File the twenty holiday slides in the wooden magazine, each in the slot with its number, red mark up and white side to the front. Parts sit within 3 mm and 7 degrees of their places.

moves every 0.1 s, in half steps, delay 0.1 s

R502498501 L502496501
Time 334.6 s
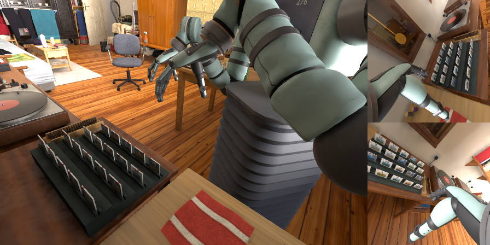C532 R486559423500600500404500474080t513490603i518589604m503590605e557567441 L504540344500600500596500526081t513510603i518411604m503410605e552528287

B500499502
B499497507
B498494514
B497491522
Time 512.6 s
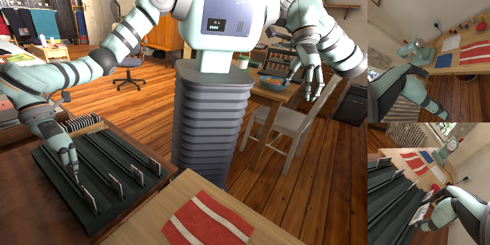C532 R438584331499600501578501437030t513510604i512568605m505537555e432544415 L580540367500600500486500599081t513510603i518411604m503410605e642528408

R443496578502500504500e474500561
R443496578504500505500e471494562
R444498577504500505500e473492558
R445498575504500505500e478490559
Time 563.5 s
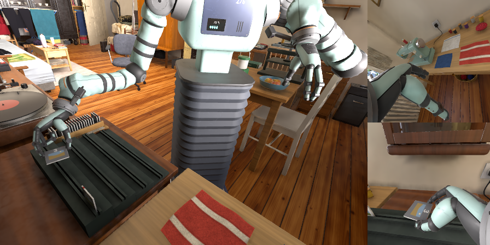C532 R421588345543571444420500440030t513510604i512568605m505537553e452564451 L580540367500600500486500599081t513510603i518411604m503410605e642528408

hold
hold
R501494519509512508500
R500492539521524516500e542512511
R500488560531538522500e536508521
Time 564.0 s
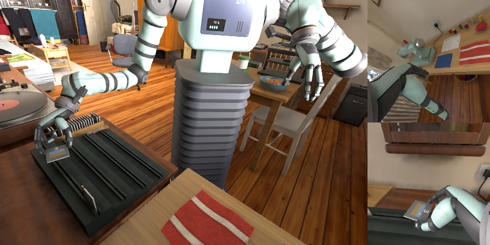C532 R421587349533577446415499447030t513510604i512568605m505537553e457565452 L580540367500600500486500599081t513510603i518411604m503410605e642528408

R498486575541548526500e522504522
R497486581548554525500e509502508
R494488582553554521500e525508480
R490490582557552514500e550516448
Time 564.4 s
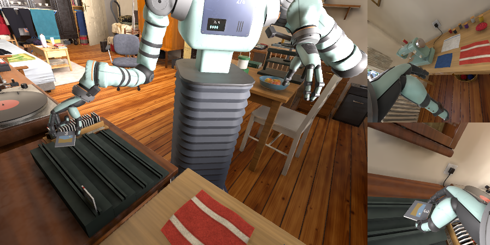C532 R419586365504594465403496477029t513510604i512568605m505537553e460565456 L580540367500600500486500599081t513510603i518411604m503410605e642529408

R491494580557550505500
R491494580557548498500
R488496581559546490500
R487500583558546480500
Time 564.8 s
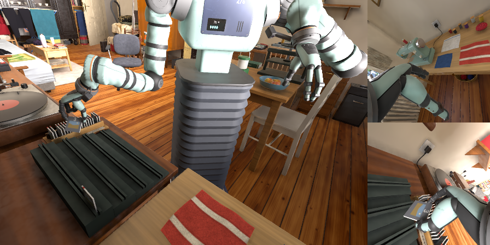C532 R416585386499599512401497516029t512510604i512568605m505537553e474568438 L580540367500600500486500599081t513510603i518411604m503410605e642529408

R487504583554544474500
R485504582551542467500
R485504579546540464500
R486504568536534465500e486478432
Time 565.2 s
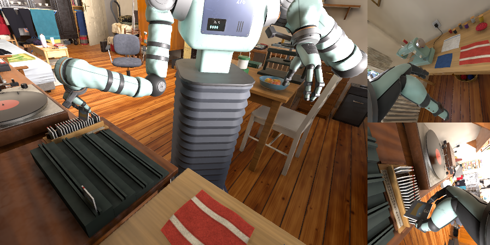C532 R414586403525588540410506544029t513510604i512568605m505537553e477566425 L580540367500600500486500599081t513510603i518411604m503410605e642528408

R490504554527526469500e485478443
R495504536517518478500e484484463
R498502524510510487500e489490480
R499500513e495496493
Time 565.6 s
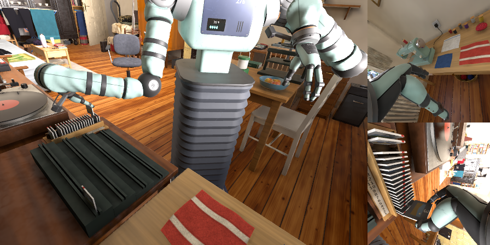C532 R412587413550572548422514561029t513510604i512568605m505537553e474562413 L580540367500600500486500599081t513510603i518411604m503410605e642528408

R501498503501502498500e498498496
hold
hold
hold
hold
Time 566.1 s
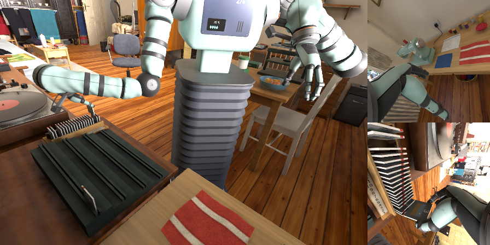C532 R412587414552571548423514562029t513510604i512568605m505537553e473561412 L580540367500600500486500599081t513510603i518411604m503410605e642528408

hold
R500498504
hold
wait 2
R499516502499498502500
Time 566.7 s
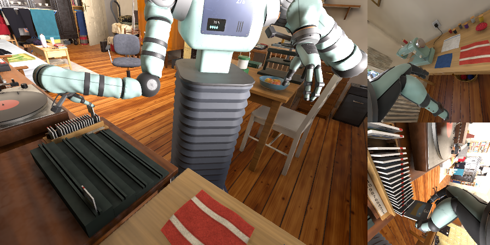C532 R412587414552571548423514562029t513510604i512568605m505537553e473561412 L580540367500600500486500599081t513510603i518411604m503410605e642528408

R498532503e504504509
R500532504499498502500e504502505
R501524503e501502505
R501516503
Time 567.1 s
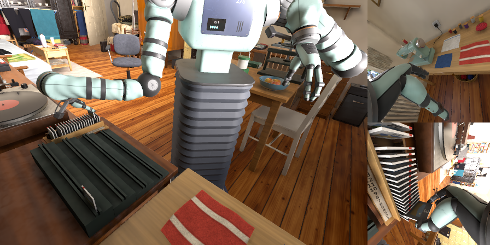C532 R412594414550571549422514561029t513510604i512568605m505537553e473562414 L580540367500600500486500599081t513510603i518411604m503410605e642528408

R498508503
R498504503
R498504503
R498502503502500504500
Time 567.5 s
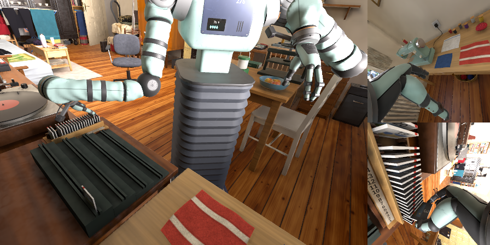C532 R411597415550572549422513561029t513510604i512568605m505537553e473562415 L580540367500600500486500599081t513510603i518411604m503410605e642529408

R499502502505500507500
R503504499507500511500
R505504499509500512500
R507508500508500509500
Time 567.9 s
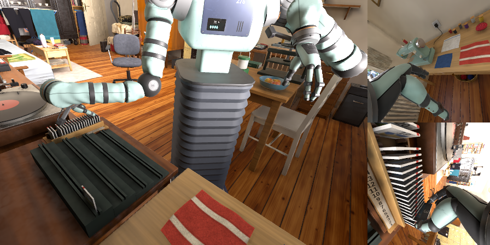C532 R411598414546572552421506561030t512510604i513568605m505537553e473563416 L580540367500600500486500599081t513510603i518411604m503410605e642528408

R508514498507500508500
R505518499505500507500
R503518499502500504500
R502510501
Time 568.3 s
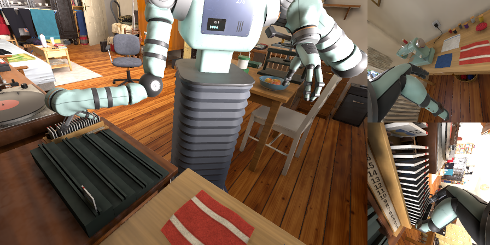C532 R412601414542572555421498562030t512510604i512568605m505537553e475563416 L580540367500600500486500599081t513510603i518411604m503410605e642528408

hold
hold
hold
hold
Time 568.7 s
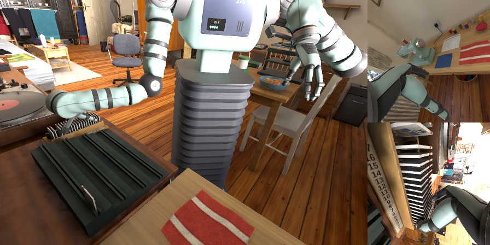C532 R412602414541572555421498562030t512510604i512568605m505537553e474563417 L580540367500600500486500599081t513510603i518411604m503410605e642528408

hold
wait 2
R500496500
hold
R502498501
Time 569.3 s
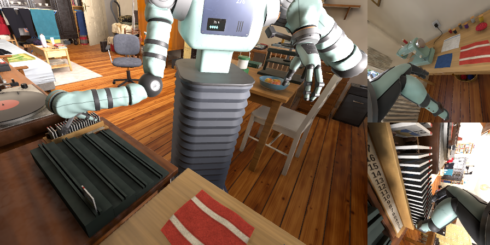C532 R412602414541572555421498561030t512510604i512568606m505537553e474563416 L580540367500600500486500599081t513510603i518411604m503410605e642529408

R502498501
Rt500507500i501493499m500501499
Rt500502500i500498500m500501500
Rt500499500i500501500m500499500
Rt500498500m500499501
Rt500498500i500501500
Rt500497500i500502500
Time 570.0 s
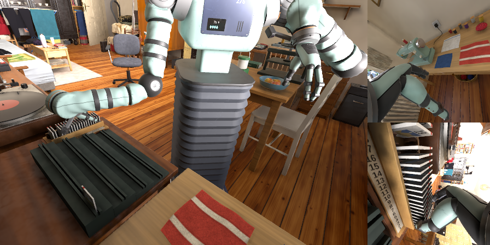C532 R412602414541572555421498562032t512509604i512570605m505537553e474563416 L580540367500600500486500599081t513510603i518411604m503410605e642529408

Rt500495500i500505500m500500501
Rm500500505
hold
Rm500500505
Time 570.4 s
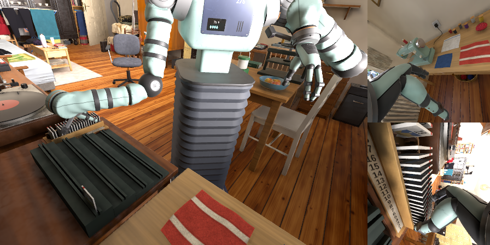C532 R412602414541572555421498561038t512505604i512575605m505536556e474563416 L580540367500600500486500599081t513510603i518411604m503410605e642528408

Rm500500505
R500492500
R497486498
R494480494
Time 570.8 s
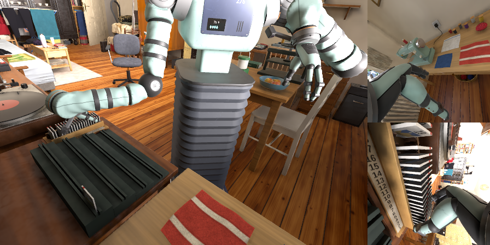C532 R412602413541572555421498561039t512503604i512575605m505536561e474563416 L580540367500600500486500599081t513510603i518411604m503410605e642528408

R492474491
R491470488
R495470485498496503500
R508474474485476514500
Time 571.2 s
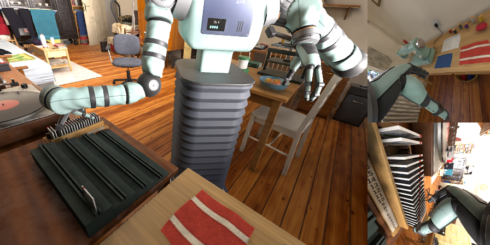C532 R411597411541572555421498562040t512503604i512575605m505536562e473562413 L580540367500600500486500599081t513510603i518411604m503410605e642528408

R524476458470454524500e546528568
R538474439466434522500e530532600
R546474427472422516500e501526611
R548478424475416511500e483516601
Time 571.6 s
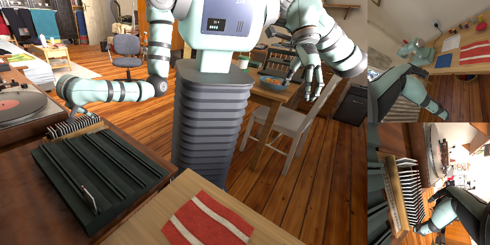C532 R414592401513586550406494534040t512503604i512575605m505536562e479566426 L580540367500600500486500599081t513510603i518411604m503410605e642528408

R545482422476416505500e469506586
R543482421478416501500e444498574
R543484421480416498500e407488566
R541486424484418495500e389476552
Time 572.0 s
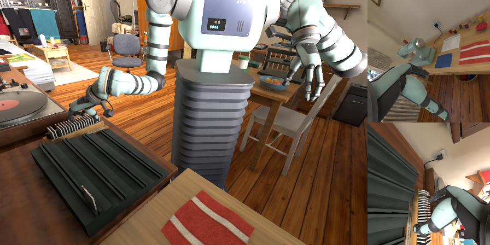C532 R424587381478593528407488465040t512503604i512575605m505536562e466567449 L580540367500600500486500599081t513510603i518411604m503410605e641529408

R540488426486418492500e393468533
R538490425488418489500e396460516
R538490422489420487500e396454500
R538490422493420484500e399446483
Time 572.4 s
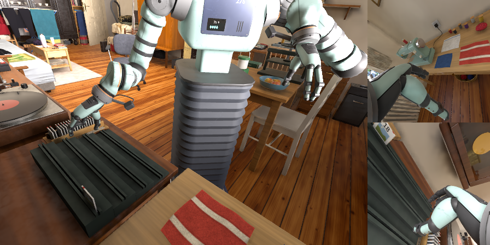C532 R432586365473596507438487423040t512503604i512575605m505536562e449562453 L580540367500600500486500599081t513510603i518411604m503410605e641529408

R536492421497420485500e405438464
R535492419500422484500
R534494420504422486500
R534494420505422487500
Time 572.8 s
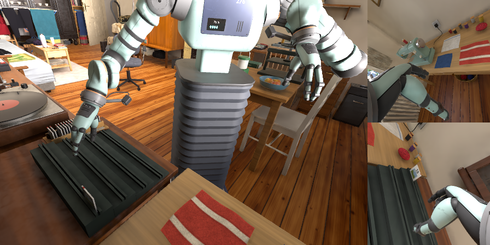C532 R441585347484598492491490401040t512503604i512575605m505536562e429550444 L580540367500600500486500599081t513510603i518411604m503410605e641529408

R533496418509424489500e463436396
R531496418510428490500e495454384
R530496420511432493500e524472382
R528494431509440496500
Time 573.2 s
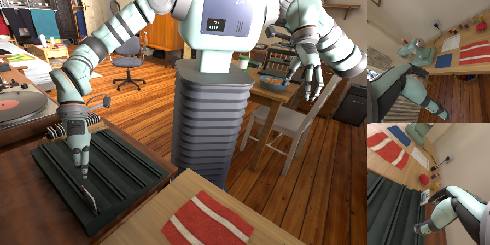C532 R449586327497600495552497414040t512503604i512575605m505536562e424535416 L580540367500600500486500599081t513510603i518411604m503410605e642528408

R526494446508452498500
R517496466505468499500
R511496481503480499500
hold
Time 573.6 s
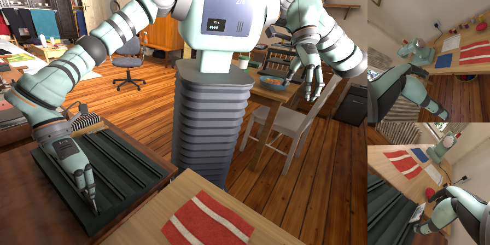C532 R454586317500600500575500434040t512503604i512575605m505536562e431534403 L580540367500600500486500599081t513510603i518411604m503410605e642528408

R503496499499498502500
hold
R501496503
hold
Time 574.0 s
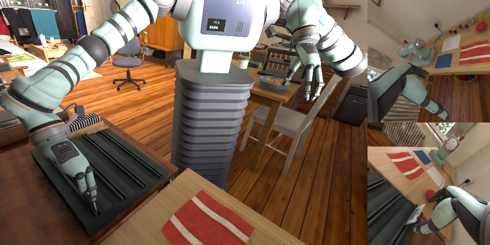C532 R455586316500600500578500437040t512503604i512575605m505536562e433533400 L580540367500600500486500599081t513510603i518411604m503410605e642528408

hold
R504508505
R507520504498500499500
R505520503
R502512504
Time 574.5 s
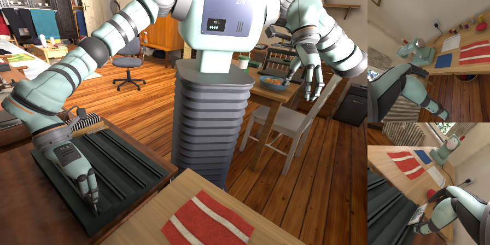C532 R455589316500600500578500437040t512503604i512575605m505536562e433535400 L580540367500600500486500599081t513510603i518411604m503410605e642528408

R501504503
hold
hold
hold
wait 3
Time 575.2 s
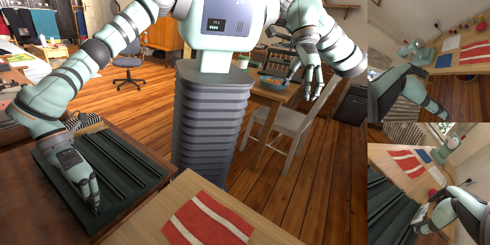C532 R455591316500600500578500437040t512503604i512575605m505536562e434535400 L580540367500600500486500599081t513510603i518411604m503410605e642528408

R502496504
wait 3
Rt500505500i500495500
Ri500490500
Ri500495500
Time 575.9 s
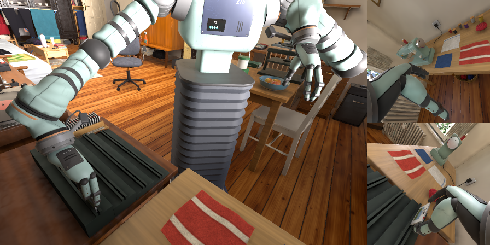C532 R455591316500600500578500437039t512504604i512574605m505536562e434535401 L580540367500600500486500599081t513510603i518411604m503410605e642528408

R502496501502502501500t500504500i500496500
Rt501500500
R501496503500500500500t501504500i501494499m500500499
Rt501507500i501491499m500500497
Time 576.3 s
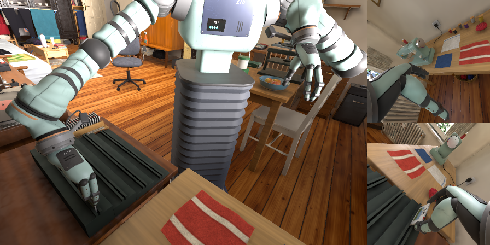C532 R455591316500600500577500437032t513508604i512568605m505536562e434535400 L580540367500600500486500599081t513510603i518411604m503410605e642528408

Rt500508500
Rt500510499i501492499m500500497
Rm500500497
R502490501
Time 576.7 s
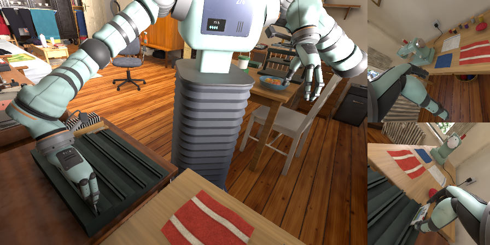C532 R455591316500600500577500437031t513508604i513566605m505537559e434535400 L580540367500600500486500599081t513510603i518411604m503410605e642528408

R502480501m500500497
R501468503
R499462506
R483474525t500508500m500500498
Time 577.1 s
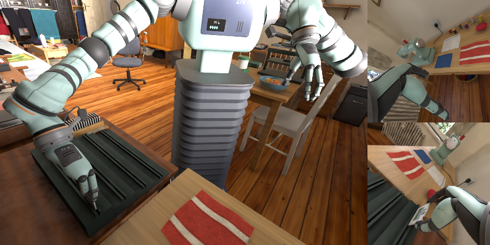C532 R455587316500600500577500437030t513509604i513567605m505537556e433534401 L580540367500600500486500599081t513510603i518411604m503410605e642528408

R465488545502500501500
R448494562503500502500
R438496575503500502500m500501498
R435496578503500502500
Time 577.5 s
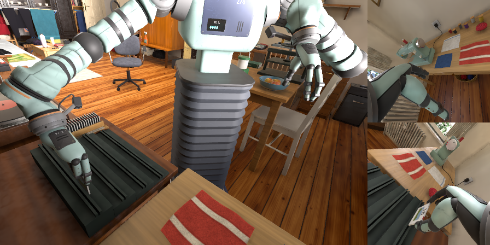C532 R448584325499600501577502437030t513508604i513567605m505537554e425532409 L580540367500600500486500599081t513510603i518411604m503410605e642528408

R435496578504500505500
R435496578504500505500
R436498579505500503500
R436498579505498503500
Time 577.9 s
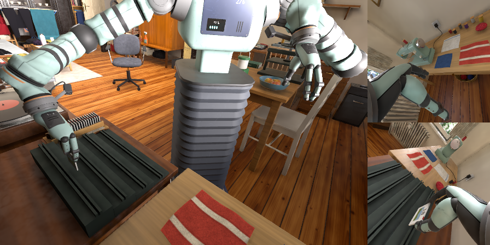C532 R433584342496600503577505436031t513508604i513567605m505538553e415528425 L580540367500600500486500599081t513510603i518411604m503410605e642528408

R435498578504498505500
R435500578502500504500
R436500579502500504500
R436500579504500505500
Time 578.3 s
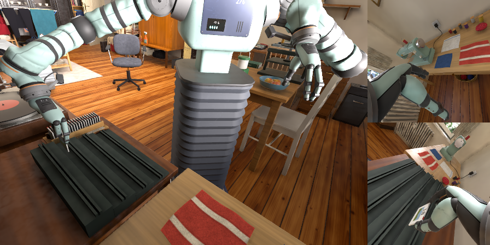C532 R418584359494600506577509437031t513508604i513567605m505538553e410522439 L580540367500600500486500599081t513510603i518411604m503410605e642529408

R436500576505500503500
R437500574505500503500
R440502572504500505500
R450502563
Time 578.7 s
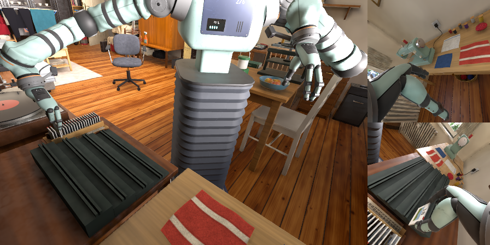C532 R401585377491599509577513437031t513508604i513567605m505538553e408518453 L580540367500600500486500599081t513510603i518411604m503410605e642529408

R459500551502500504500
R474498533
R485498522
R494498510
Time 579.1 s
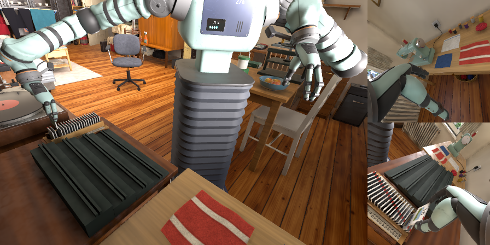C532 R393586387489599510577515438031t513508604i513567605m505538553e408517457 L580540367500600500486500599081t513510603i518411604m503410605e642529408

R500498504502500501500
hold
hold
hold
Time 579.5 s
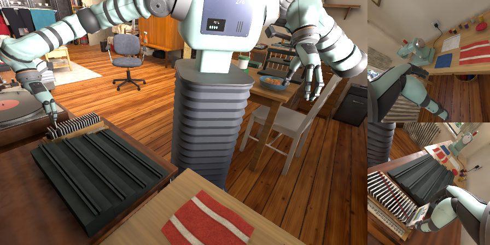C532 R392586388489599511577515438031t513508604i513567605m505538553e408517457 L580540367500600500486500599081t513510603i518411604m503410605e642529408

R502514501499500502500t501509499
R502532501
R503532499497502501500
R503524502
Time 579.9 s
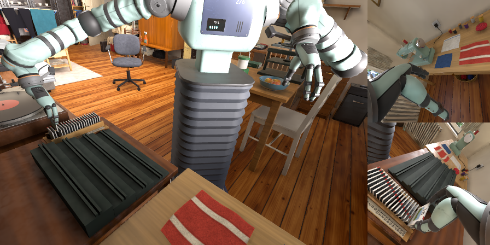C532 R393591388488599510576516437031t513509604i513567605m505538553e409519456 L580540367500600500486500599081t513510603i518411604m503410605e642529408

R503514502
R504508500
R504504500
R503502499
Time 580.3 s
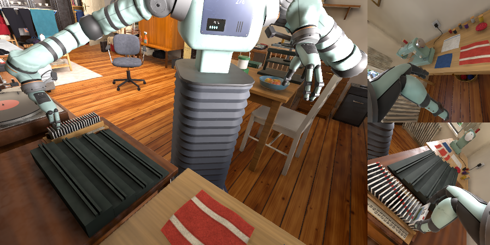C532 R393595387488599510576515437031t513509604i513567605m505538553e410522456 L580540367500600500486500599081t513510603i518411604m503410605e642529408

R503500499497500498500
R502500501494500494500
R499502506492500491500
R496504507491500488500
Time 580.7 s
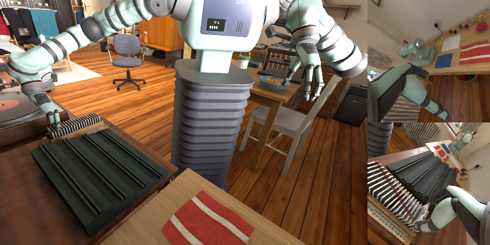C532 R393596387491599507576511436031t513508604i513566605m505538553e411524455 L580540367500600500486500599081t513510603i518411604m503410605e642529408

R494508506492500491500
R496512507493500492500
R499516506494500494500
R498516503
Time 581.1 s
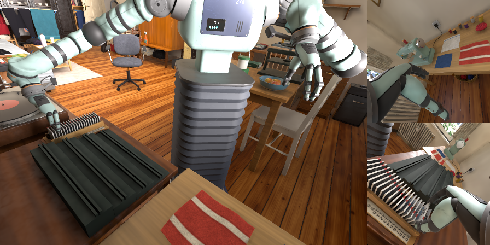C532 R392599388499600500577501436031t513508604i513567605m505538553e413529454 L580540367500600500486500599081t513510603i518411604m503410605e642529408

R498510503498500499500
hold
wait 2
Rt501504500i500496500
R503498502t500499500i500499500
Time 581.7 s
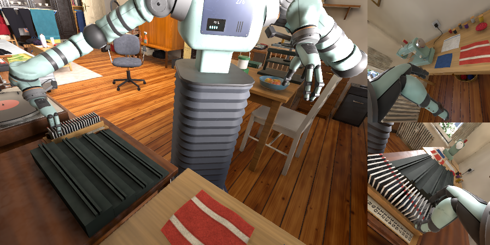C532 R392601388500600500577500436031t513509604i513567605m505538553e414530453 L580540367500600500486500599081t513510603i518411604m503410605e642529408

R503496502i500501500
R501492503t500498500i500502500
R501488503t500498500i500502500
R502482501t500497500i500503500
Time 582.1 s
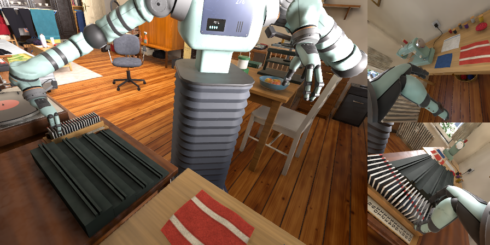C532 R392601388500600500577500436033t513507604i513568605m505538553e414530454 L580540367500600500486500599081t513510603i518411604m503410605e642529408

R502474501t500493500i500509500m500499504
R502466504t500488500i500514500m500500505
R509456508t500485499i500517499m500500506
R521448512m500500505
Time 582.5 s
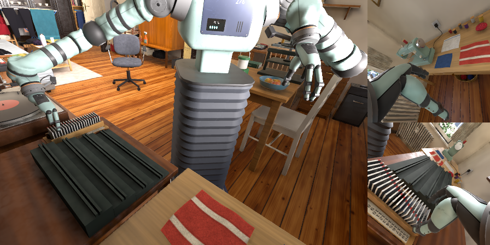C532 R392596388500600500577500436044t513500604i513577605m505537555e412527456 L580540367500600500486500599081t513510603i518411604m503410605e642529408

R529436517m500500505
R535426523
R542424527m500500502
R547428527
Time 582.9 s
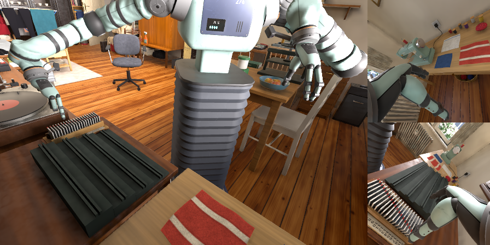C532 R399581392499600500577501436061t513489603i513589604m505537562e410515469 L580540367500600500486500599081t513510603i518411604m503410605e642529408

R547440527
R545454526
R535470520
R523482513e508500518
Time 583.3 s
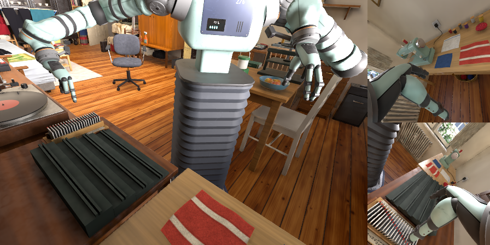C532 R407570397499600500577501436061t513489603i513589604m505537562e411509476 L580540367500600500486500599081t513510603i518411604m503410605e642529408

R512492507
hold
hold
hold
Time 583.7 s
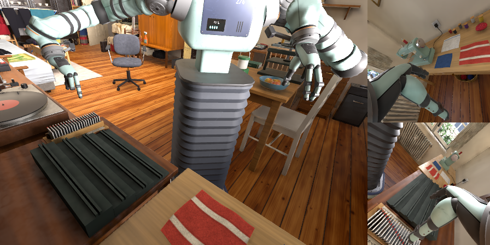C532 R410568399500600500577500436061t513489603i513589604m505537562e412509479 L579540367500600500486500599081t513510603i518411604m503410605e641529408

hold
hold
R501496503
hold
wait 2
